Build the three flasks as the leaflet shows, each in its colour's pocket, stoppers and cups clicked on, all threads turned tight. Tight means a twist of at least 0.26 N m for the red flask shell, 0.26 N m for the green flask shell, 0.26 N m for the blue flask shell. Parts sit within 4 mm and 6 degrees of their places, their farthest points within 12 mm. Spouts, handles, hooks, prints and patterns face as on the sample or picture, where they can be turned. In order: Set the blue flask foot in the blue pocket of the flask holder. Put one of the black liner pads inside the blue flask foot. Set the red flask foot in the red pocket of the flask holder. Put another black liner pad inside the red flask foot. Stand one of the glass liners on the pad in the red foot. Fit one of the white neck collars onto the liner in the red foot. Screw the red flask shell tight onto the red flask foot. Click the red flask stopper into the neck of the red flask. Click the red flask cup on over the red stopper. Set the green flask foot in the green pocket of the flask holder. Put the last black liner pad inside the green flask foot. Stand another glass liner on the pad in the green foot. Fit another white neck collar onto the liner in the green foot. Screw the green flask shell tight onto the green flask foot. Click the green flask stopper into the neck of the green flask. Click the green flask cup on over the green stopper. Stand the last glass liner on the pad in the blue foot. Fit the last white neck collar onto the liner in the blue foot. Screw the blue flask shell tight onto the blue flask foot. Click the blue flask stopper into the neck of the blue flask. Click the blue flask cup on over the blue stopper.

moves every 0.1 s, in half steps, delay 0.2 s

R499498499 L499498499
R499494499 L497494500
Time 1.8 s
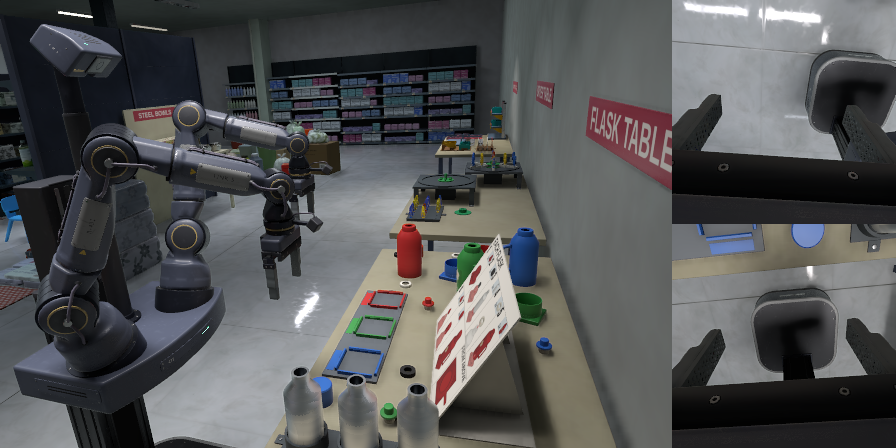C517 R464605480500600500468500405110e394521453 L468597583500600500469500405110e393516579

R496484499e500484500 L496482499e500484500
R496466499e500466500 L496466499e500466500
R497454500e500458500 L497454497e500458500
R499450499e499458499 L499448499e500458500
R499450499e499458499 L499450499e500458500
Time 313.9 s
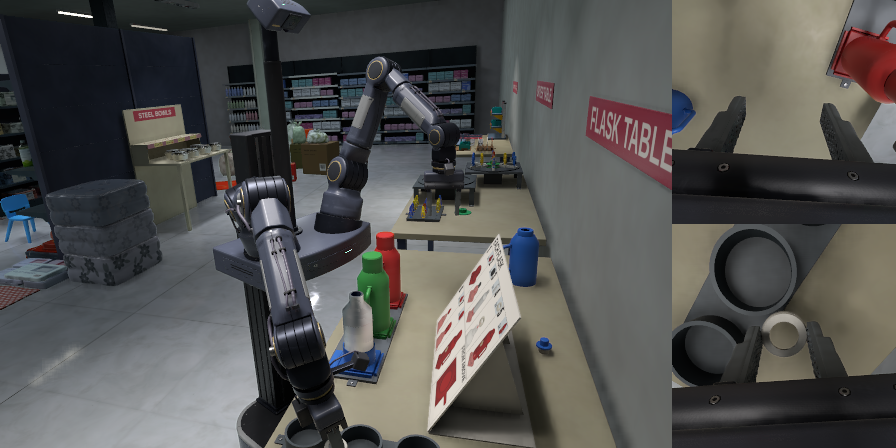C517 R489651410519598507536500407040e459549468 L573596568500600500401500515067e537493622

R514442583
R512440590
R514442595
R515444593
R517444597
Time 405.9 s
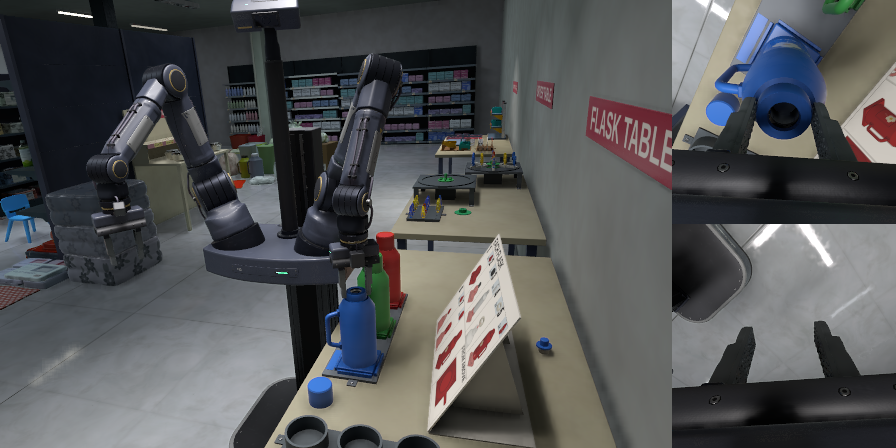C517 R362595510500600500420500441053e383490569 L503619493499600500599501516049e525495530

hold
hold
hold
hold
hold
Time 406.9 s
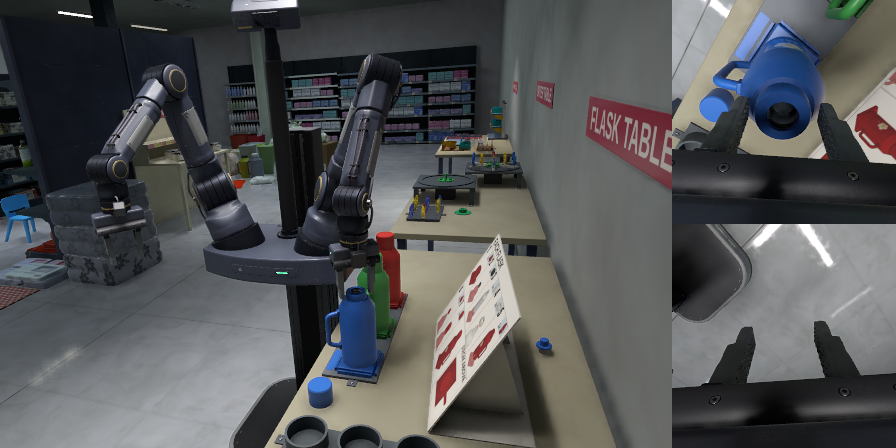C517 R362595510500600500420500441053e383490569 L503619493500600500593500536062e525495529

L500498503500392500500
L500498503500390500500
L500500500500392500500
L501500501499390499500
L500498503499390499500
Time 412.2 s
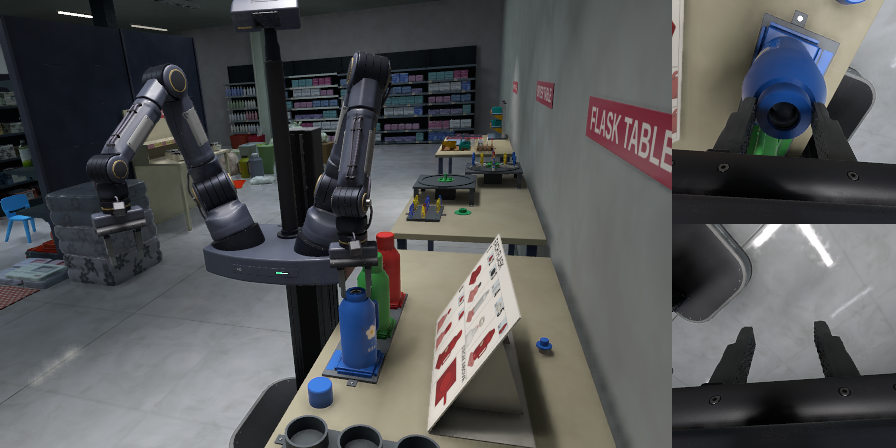C517 R362595510500600500420500441053e383490569 L503620492500600499403501525049e519494529

L501500504503608500500
L501500504503610500500
L501500504503612500500
L501500504503610500500
L501500504501608499500
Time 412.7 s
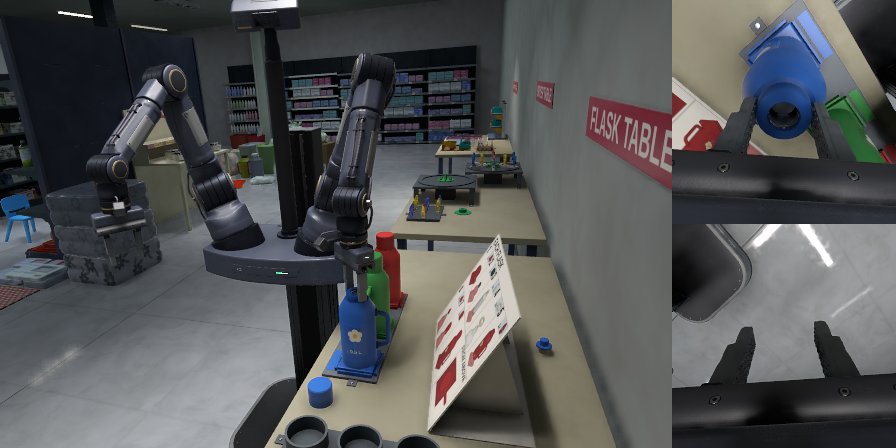C517 R362595510500600500420500441053e383490569 L503620492500600499472501596049e522494529

L501500504501608499500
L501500504501608499500
L500500503501598499500
L501500501501578499500
L501500501501558499500
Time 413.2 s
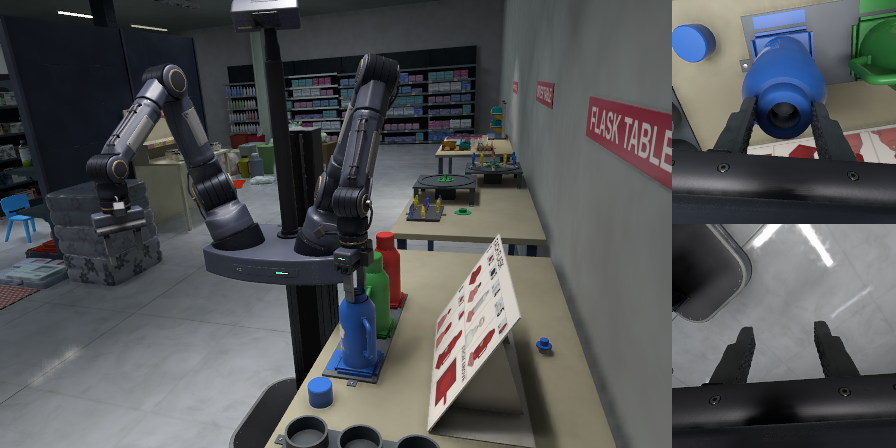C517 R362595510500600500420500441053e383490569 L503620492499600499565501576049e524495529

L500500503501540499500
L503500503501528499500
L501500501501518499500
L500500503501510499500
L500500503501508499500
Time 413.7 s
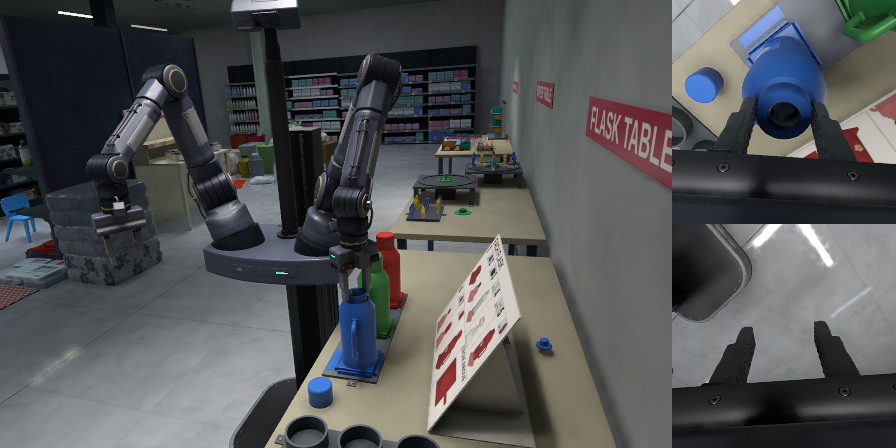C517 R362595510500600500420500441053e383490569 L503620492499600500587501550049e525495529

L500500503501508499500
L501500501501508499500
L501500501501508499500
L500500503501508499500
L500500503501508499500
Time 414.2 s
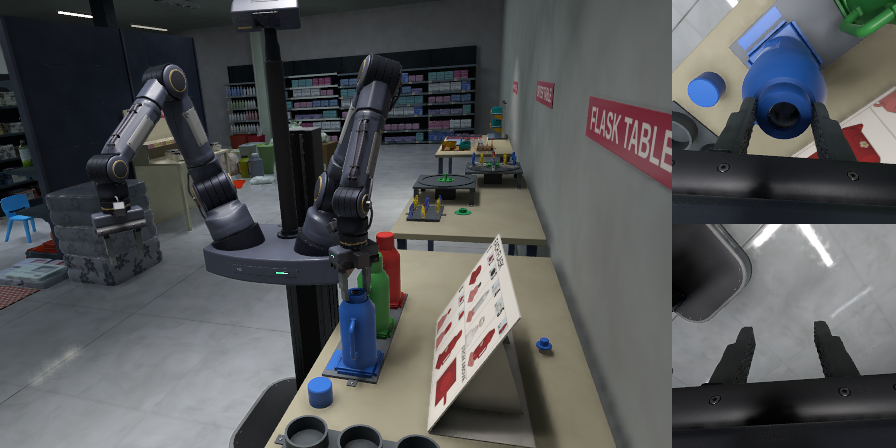C517 R362595510500600500420500441053e383490569 L503620492499600500589501546049e525496529

L501500504501508499500
L503500503501508499500
L500498503500498500500
hold
hold
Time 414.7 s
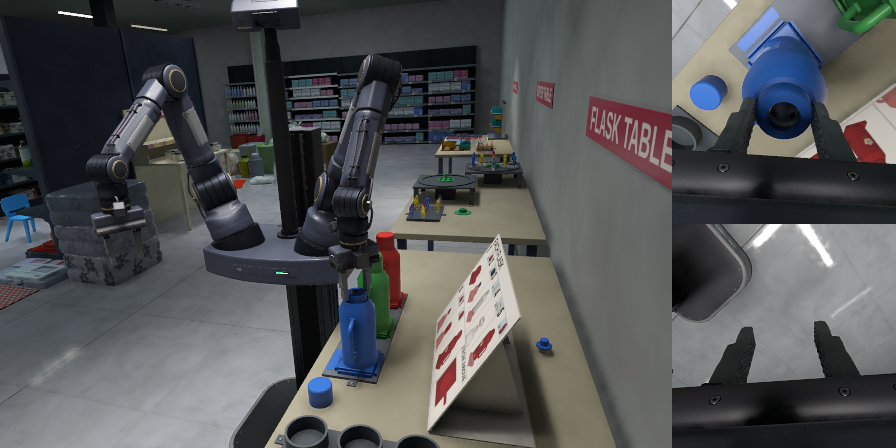C517 R362595510500600500420500441053e383490569 L503620493499600499590501543049e525495529

hold
hold
L500498500500500500511
hold
hold
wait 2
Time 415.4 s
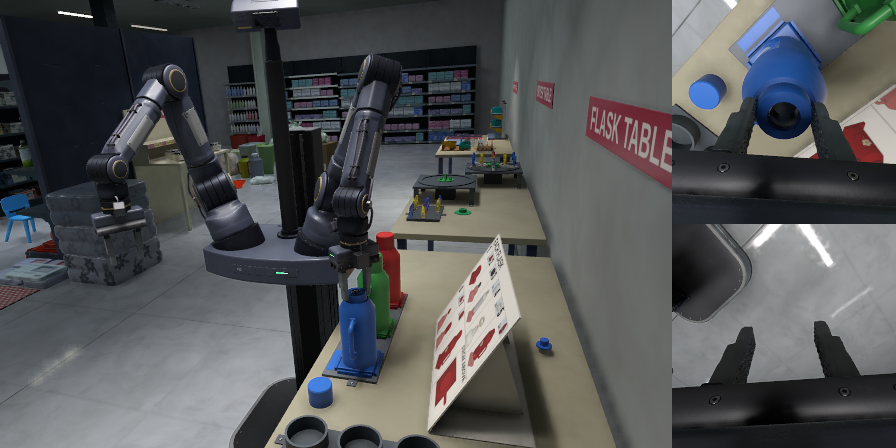C517 R362595510500600500420500441053e383490569 L503620492499600500590501544051e525496529

L500500503
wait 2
L500490503
L500478503
L506452500500498500500
L515432496500494500500
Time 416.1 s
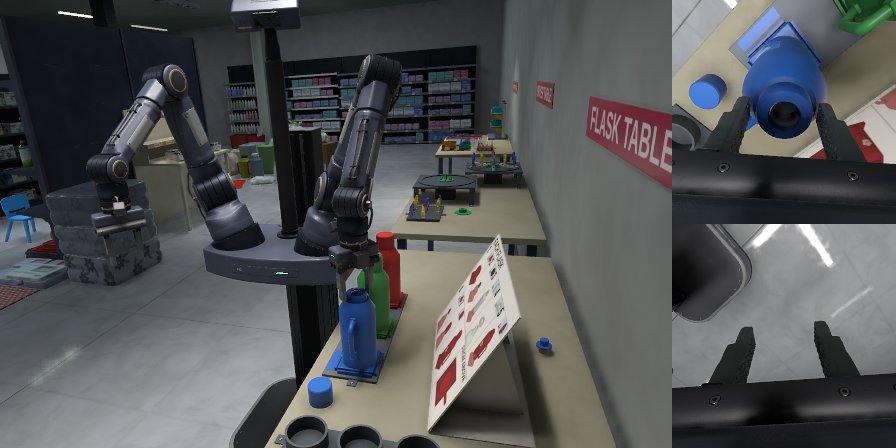C517 R362595510500600500420500441053e383490569 L503619493499600500590501544060e525495531

L539434488500484500500
L563448481500474500500
L586464475500464500500
L596474473500460500500
L603476477500458500500
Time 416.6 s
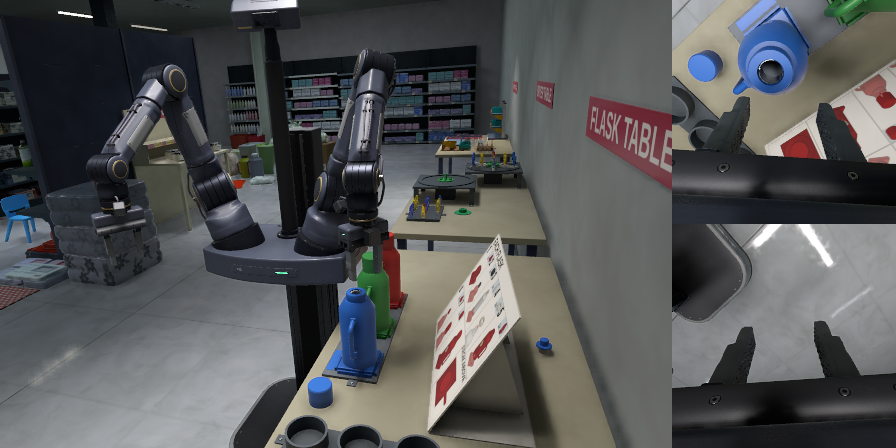C517 R362595510500600500420500441053e383490569 L514604489499600499582501557060e523491545

L602476482501458499500
L599476487500458497500
L599476490499458499500
L602476493500458500500
L599476496501458499500
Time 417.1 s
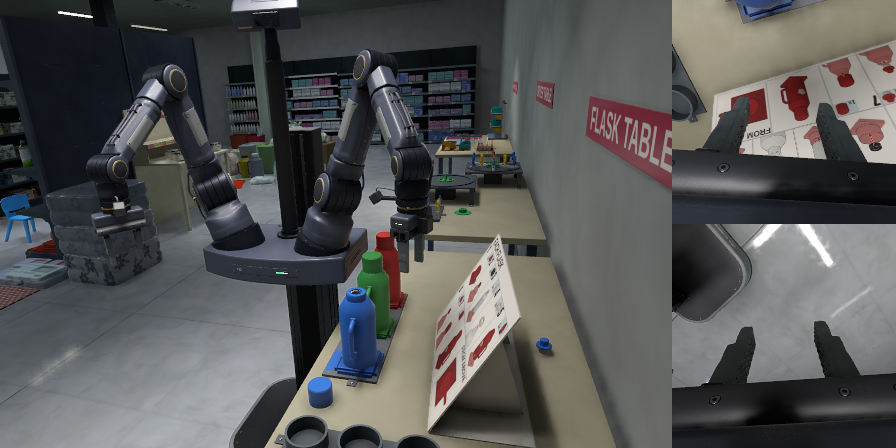C517 R362595510500600500420500441053e383490569 L541598483500600499553501585060e524492543

L598478500500458497500
L599476504499458499500
L599476510500458500500
L601478514500458500500
L596484516500460500500
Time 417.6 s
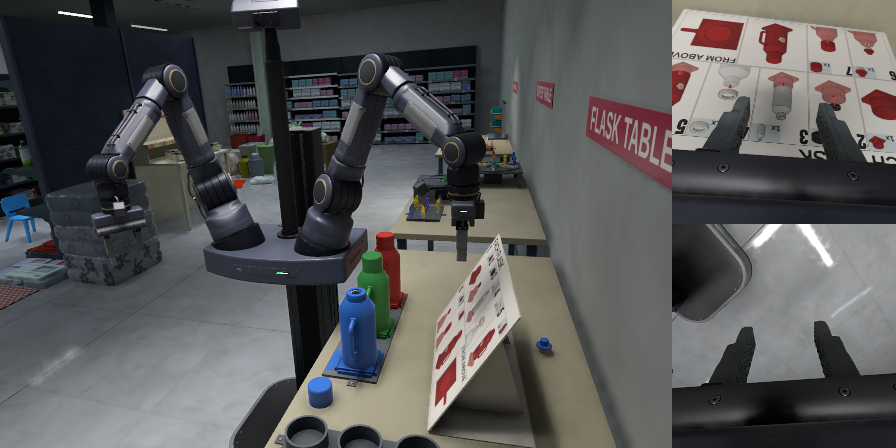C517 R362595510500600500420500441053e383490569 L569591482500600500515501599060e528495536

L599488521500458497500
L598496526500458497500
L595504528500458500500
L591524530500460500500
L581546529499466499500
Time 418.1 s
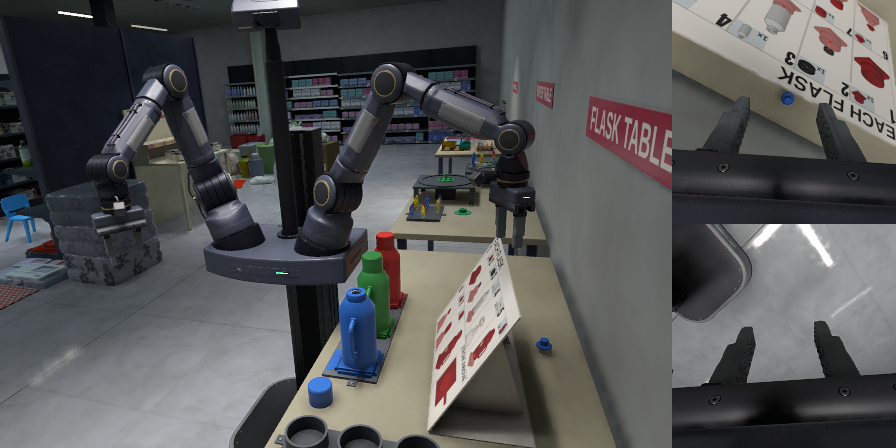C517 R362595510500600500420500441053e383490569 L596588487500600500476500597060e537502527

L564570526499472499500
L547586521501480499500
L536598518501484499500
L528602514499488499500
L521602512499490499500
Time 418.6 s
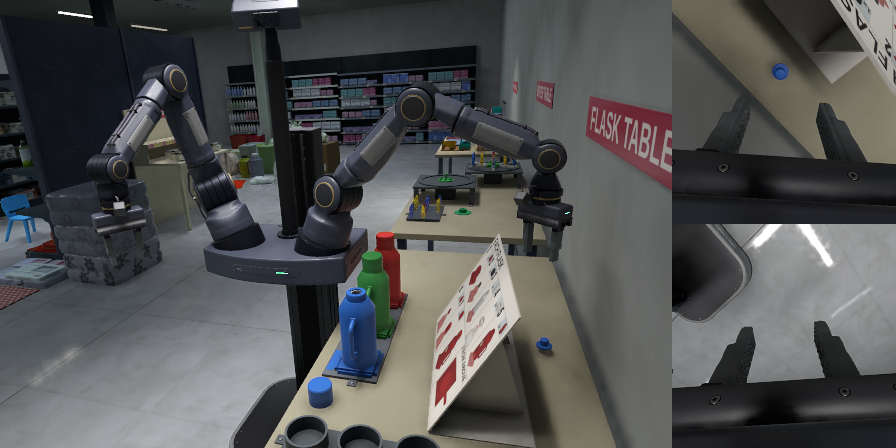C517 R362595510500600500420500441053e383490569 L615606493500600501451499587060e550516520

L514604511499492499500
L511608508500494500500
L511608508500494500500
L511596508
L509584508499496499500
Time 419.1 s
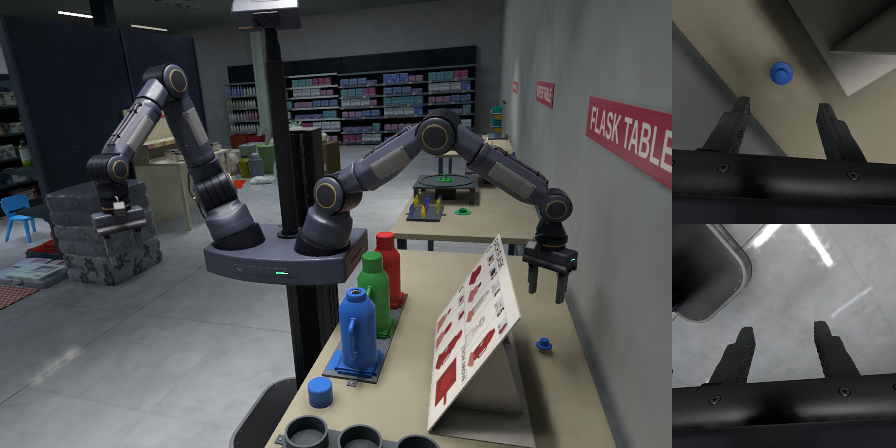C517 R362595510500600500420500441053e383490569 L620636495500600500444499583060e561534516

L506556503
L503530503
L500508503
hold
hold
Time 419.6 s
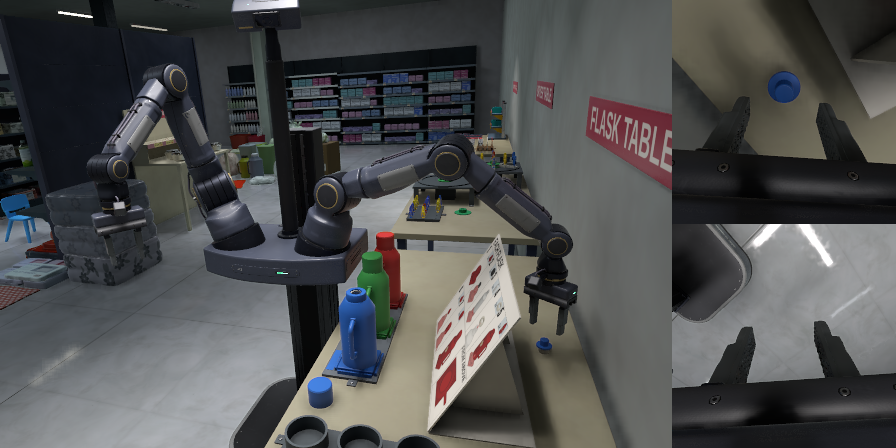C517 R362595510500600500420500441053e383490569 L622652496500600500442500581060e565544515

hold
hold
hold
L499496501
hold
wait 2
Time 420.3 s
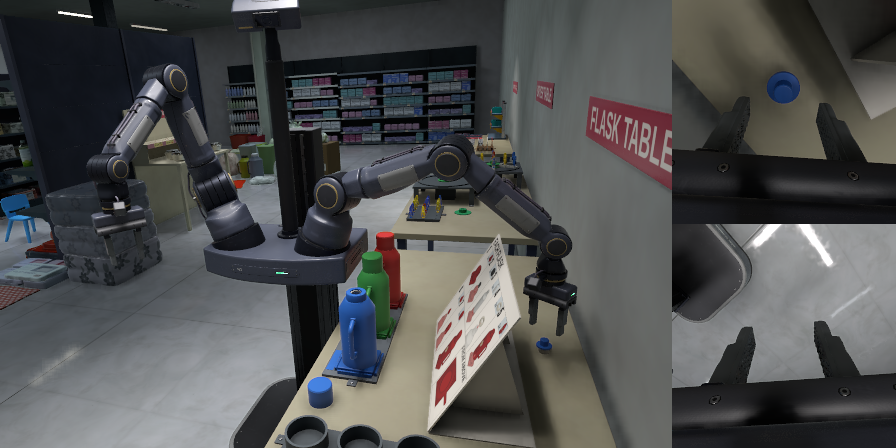C517 R362595510500600500420500441053e383490569 L622652496500600500442500581060e565543515

L499498501500496500480
L497498500500490500500
L496498499500482500500
L496498499500476500500
L497498500500480500500
L499498501500488500500
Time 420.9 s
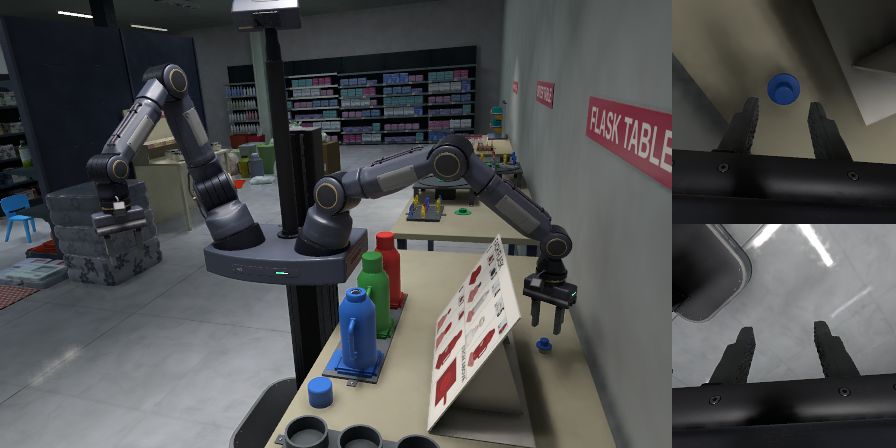C517 R362595510500600500420500441053e383490569 L622652496500600500432500573040e564543514

hold
hold
L499516501
L499532501
L499540501
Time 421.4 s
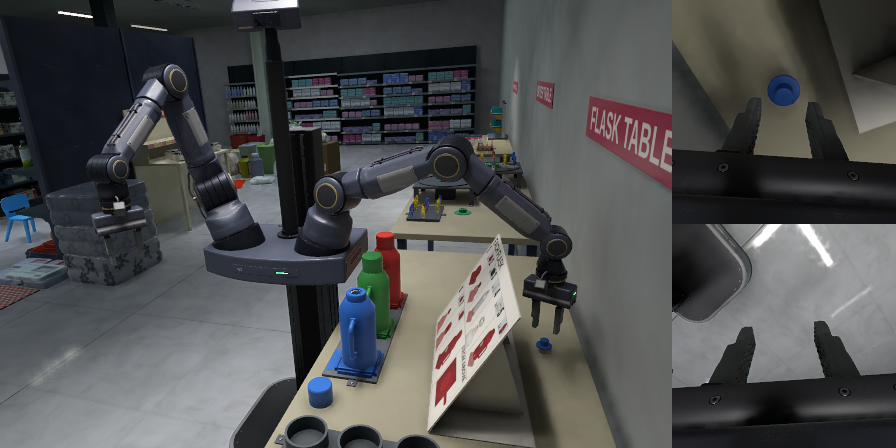C517 R362595510500600500420500441053e383490569 L621654496500600500428500570040e564545513

L500540503
L499530501
L499516501
L499506501
hold
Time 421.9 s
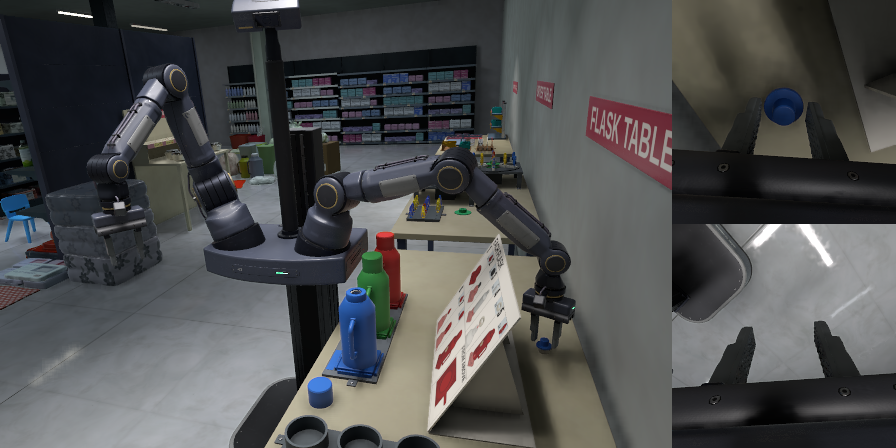C517 R362595510500600500420500441053e383490569 L621663496500600500428500570040e566551513

hold
L499498501499498499472
hold
L499496501500500500500
hold
hold
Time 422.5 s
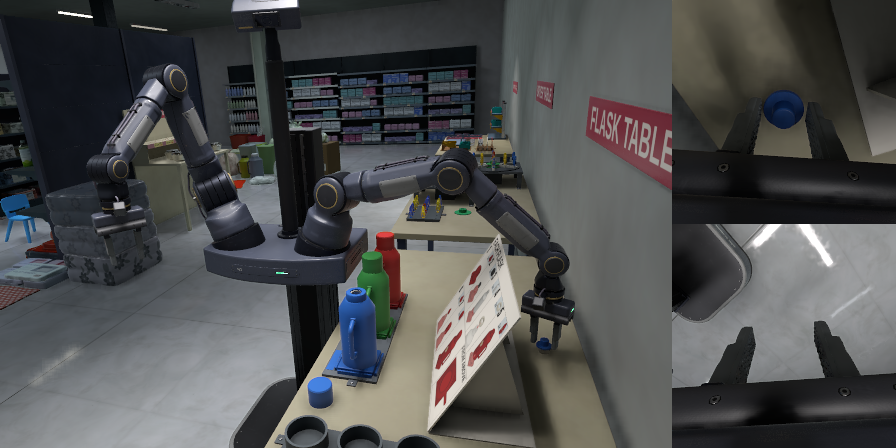C517 R362595510500600500420500441053e383490569 L621663496501600500428500569028e566551513

hold
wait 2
L499490501500500500490
L499478501
L497448503
L494420503
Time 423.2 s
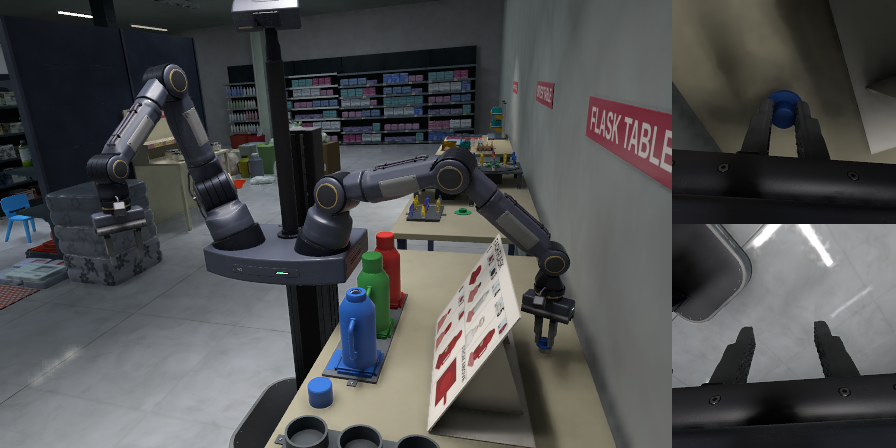C517 R362595510500600500420500441053e383490569 L621661495500600500428500569019e566550513

L490398502
L486392503
L484392502
L484390502e461430509
L480390500
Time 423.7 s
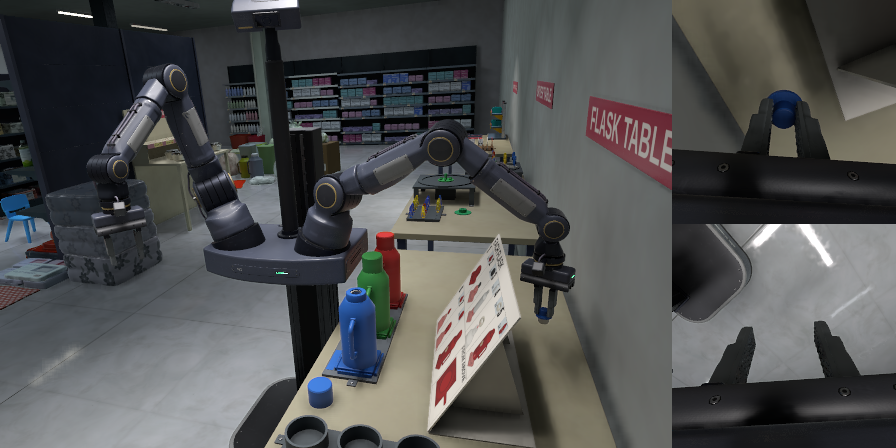C517 R362595510500600500420500441053e383490569 L619635496501600500428500569019e559530516

L475392500
L467396502
L459396502
L453400502
L452404501
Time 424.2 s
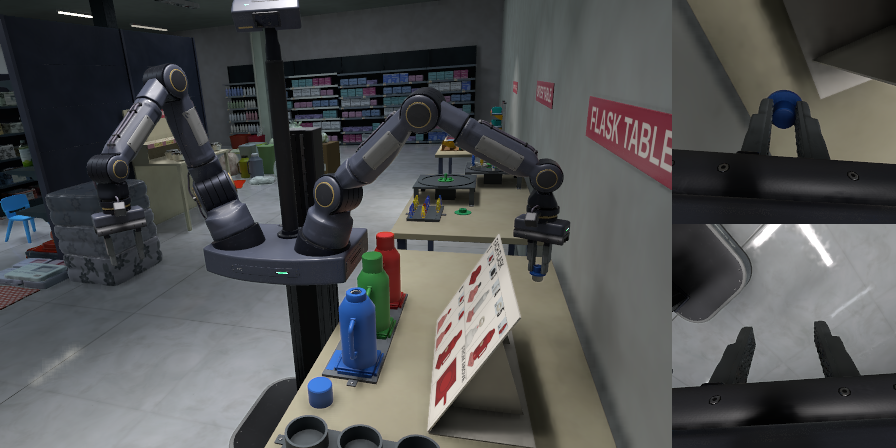C517 R362595510500600500420500441053e383490569 L611606495501600500428500569019e546512521

L441414501
L426432501
L411460500
L400486500
L392506499500500500500
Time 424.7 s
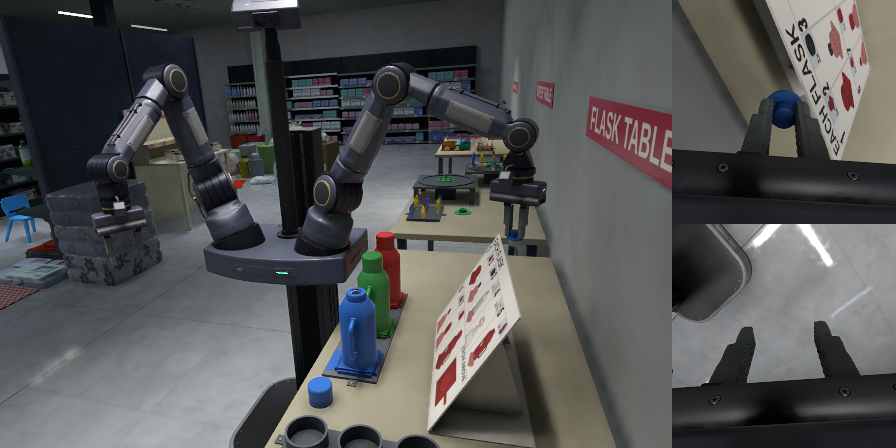C517 R362595510500600500420500441053e383490569 L593587495500600500428500569019e532497533

L392516499
L394520500
L392520499
L395520499
L391522500
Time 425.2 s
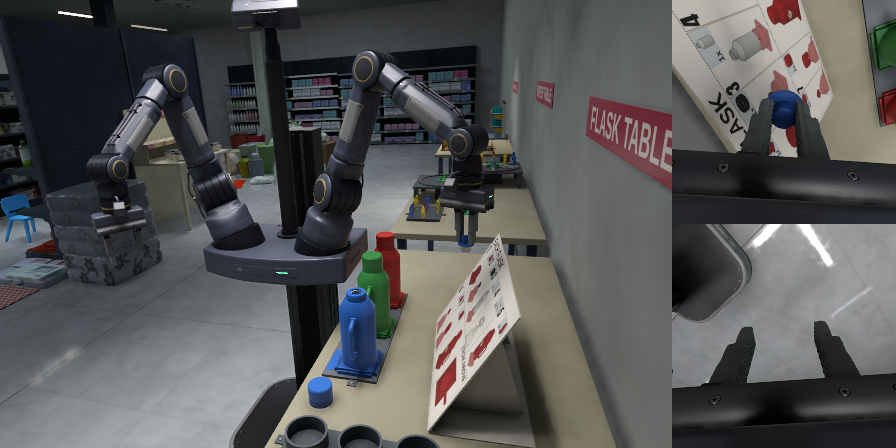C517 R362595510500600500420500441053e383490569 L564591494501600500428501569019e523491546

L391522500500500500500
L391522500
L395522499
L392522499
L392522499
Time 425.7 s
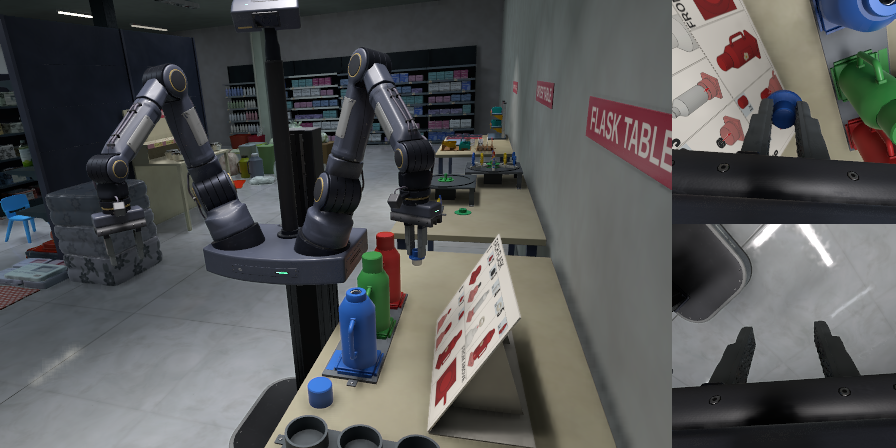C517 R362595510500600500420500441053e383490569 L534598493501600500428501569019e521490553

L395522499
L401522498
L414518500
L441512501
L470506502
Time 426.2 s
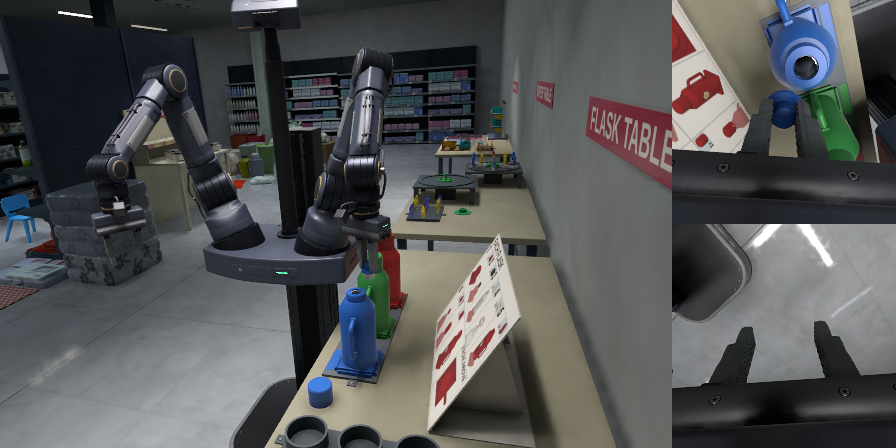C517 R362595510500600500420500441053e383490569 L507604493501600500428501569019e523491546

L490502502
L499500501
hold
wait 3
L501500501
hold
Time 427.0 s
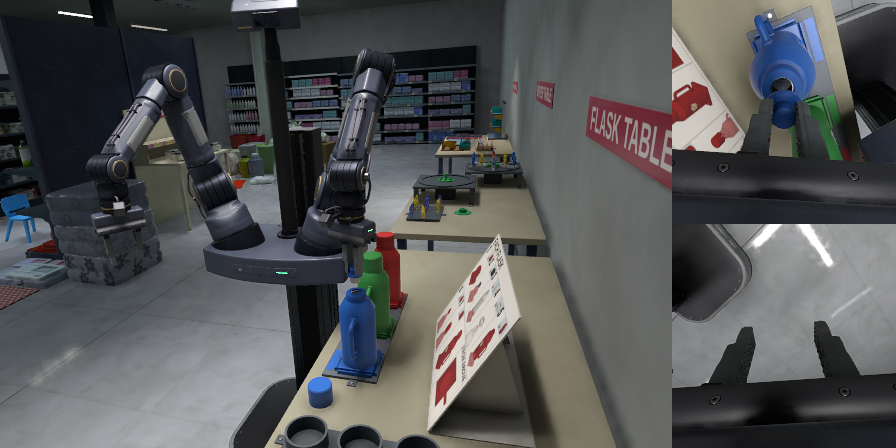C517 R362595510500600500420500441053e383490569 L503605493500600500428500569019e523491544

hold
hold
L500512500
L501524499
L500526500
L499522501
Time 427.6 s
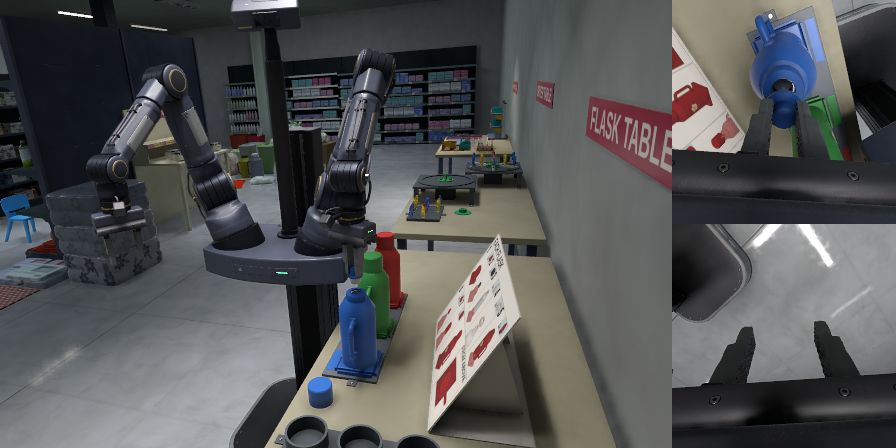C517 R362595510500600500420500441053e383490569 L503607492500600500428500569019e523492541

L500518503
L500516503
L500516503
L501516501
L501516501
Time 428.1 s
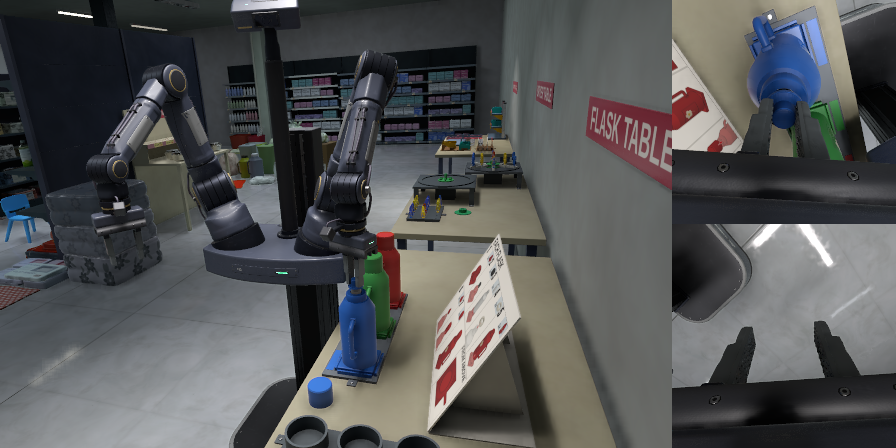C517 R362595510500600500420500441053e383490569 L503613492500600500428500569019e524493535

L499518501
L499516501
L500522503
L500524503
hold
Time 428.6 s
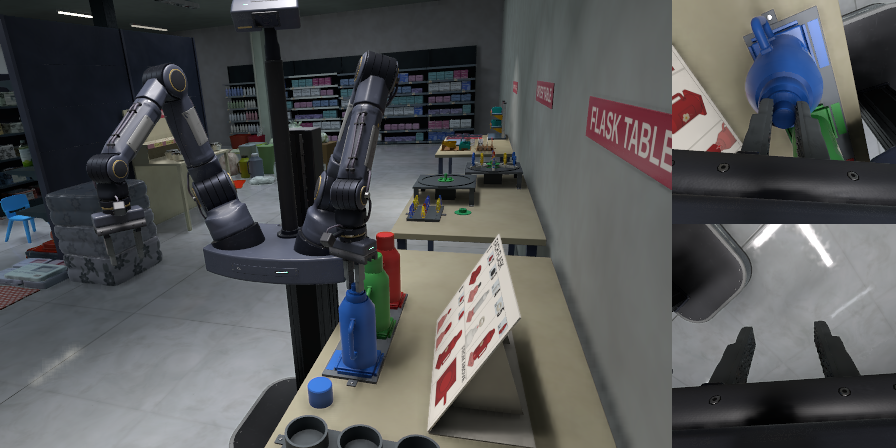C517 R362595510500600500420500441053e383490569 L503615492501600500428501569019e524494532

hold
L501522501
L501514501
L501508501
L501500501
L500496503
L500494503
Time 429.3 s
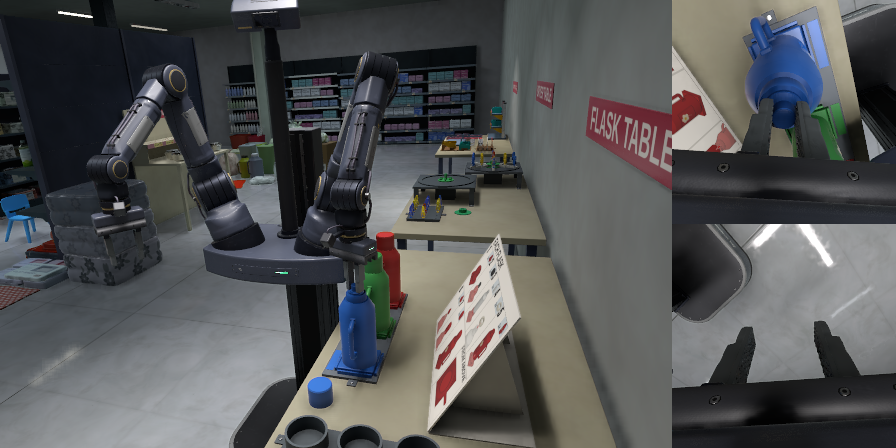C517 R362596510500600500420500441053e383490569 L503616492500600500428500569019e524494533

hold
hold
hold
L500498503
hold
hold
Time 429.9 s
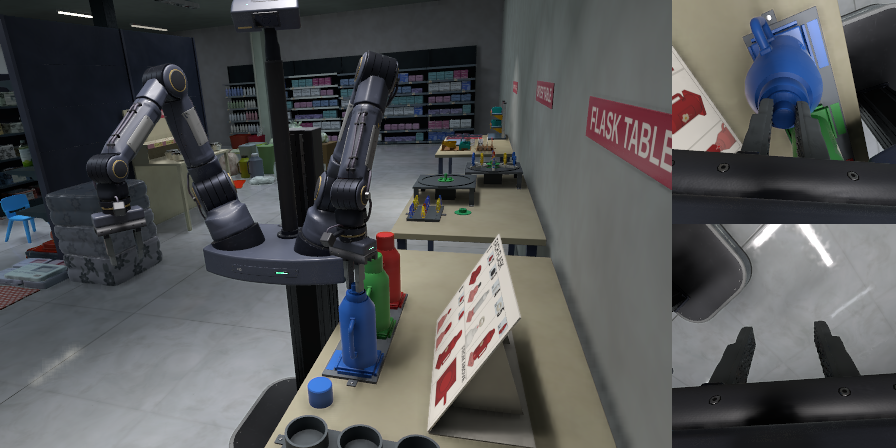C517 R362595510500600500420500441053e383490569 L503615492500600500428500569019e524494533

hold
L500498503500500500540
L500498503500500500540
L500498503500500500540
L499498501500500500540
L500498500500500500533
hold
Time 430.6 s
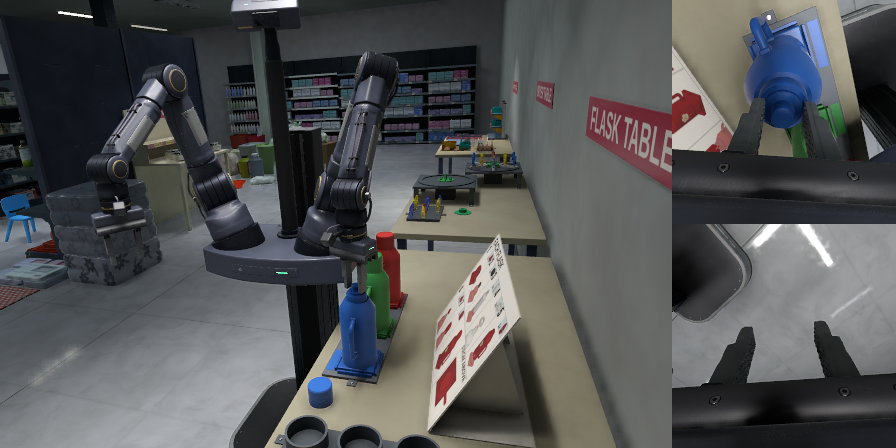C517 R362595510500600500420500441053e383490569 L503615492500600500428500569048e524493533

L500500503
hold
hold
hold
L501490501
L501478501
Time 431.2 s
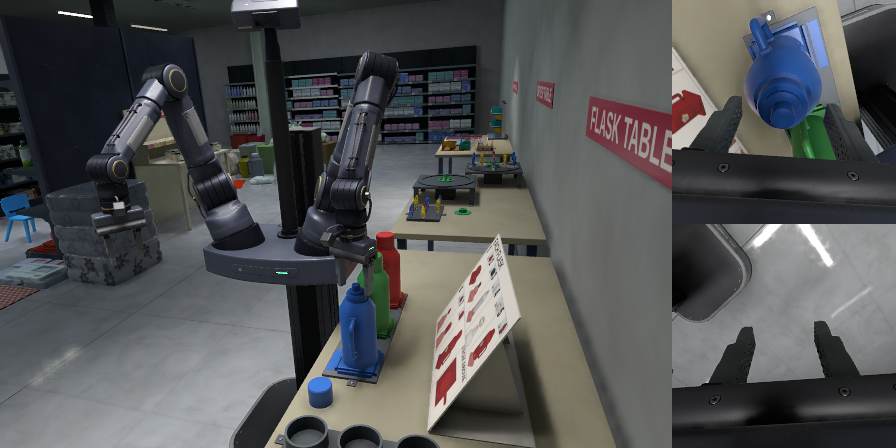C517 R362595510500600500420500441053e383490569 L503615492500600500428500569074e524494533

L499456499500498500500
L493444493500494500500
L480466475500484500500
L464500457500474500500
L454530441501466499500
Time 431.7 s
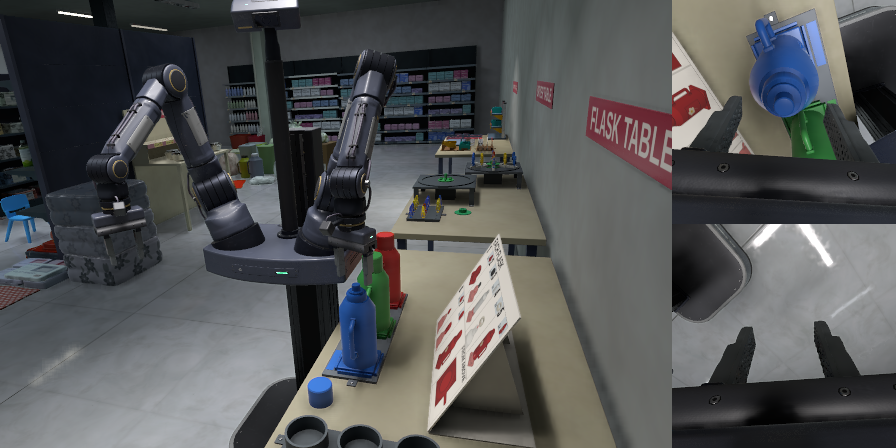C517 R362595510500600500420500441053e383490569 L502606491500600500425500566074e523492540

L447548434500462500500
L445558433497460500500
L448562436497460500500
L455570445500466500500
L464580457500472500500
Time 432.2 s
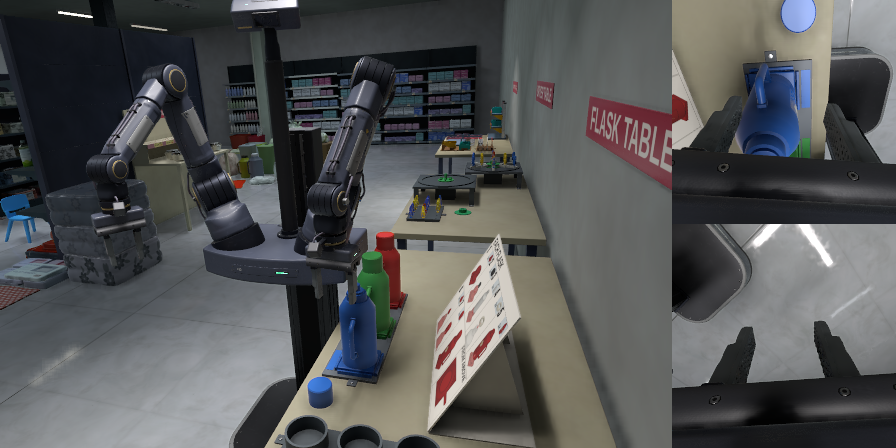C517 R362595510500600500420500441053e383490569 L488617473501600500407501538074e517501512

L474592469499480501500
L484596482497488500500
L490594487497492500500
L490584490499494501500
L494554494499496501500
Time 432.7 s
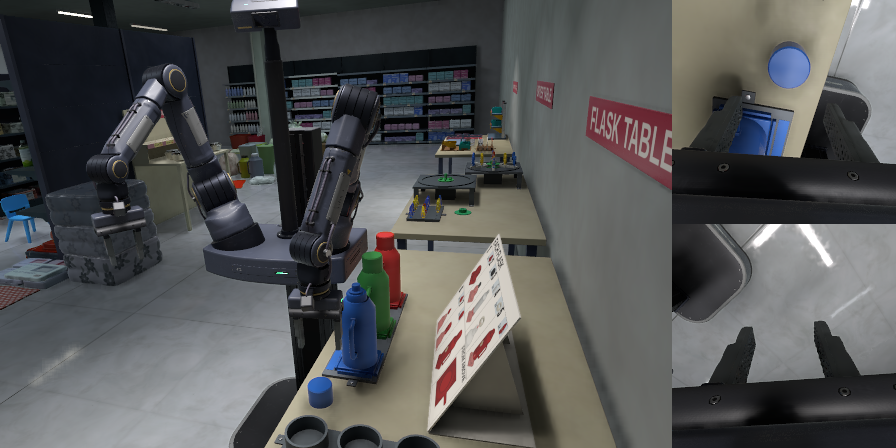C517 R362595510500600500420500441053e383490569 L481641464501600501402501518074e505516491

L499528499
hold
L501500501500498500500
L501498501
L500500503500500500500
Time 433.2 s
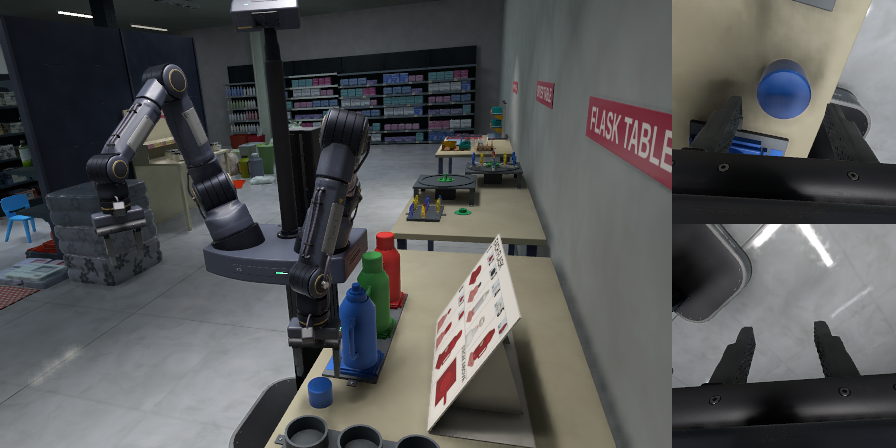C517 R362595510500600500420500441053e383490569 L479652462500600500401500516074e502522486

L500504503
L500522500
L500542497
L500554500
L500552500
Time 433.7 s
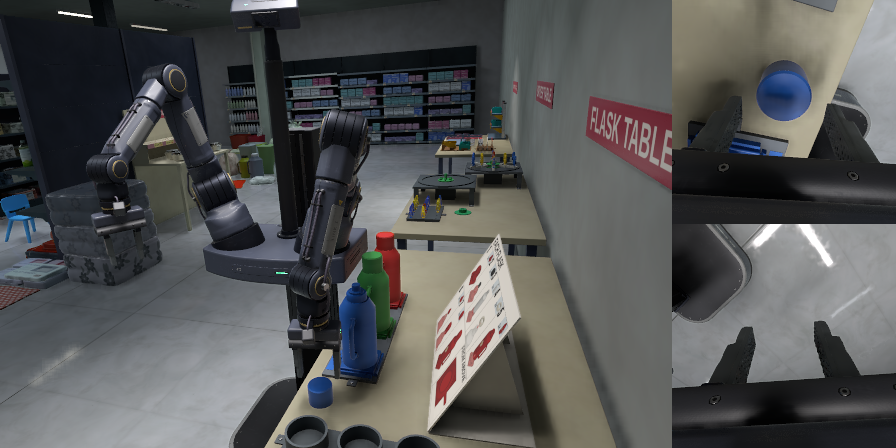C517 R362595510500600500420500441053e383490569 L479655462500600500401500515074e500526483

L500540503
L501524501
hold
L499502501
hold
